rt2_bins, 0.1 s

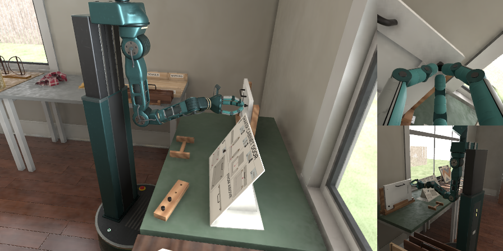R 545 168 240, 98 22 0, 22 -96 17, 9, tips 0 -13 153, 10 6 153, -11 7 153. Base. Camera 688 -969 712, -30 83 -47, 94 35 2

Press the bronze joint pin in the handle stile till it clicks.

0 129 128 128 128 128 128 255 128 131 126 122 124 125 132 125 125 128 128 128
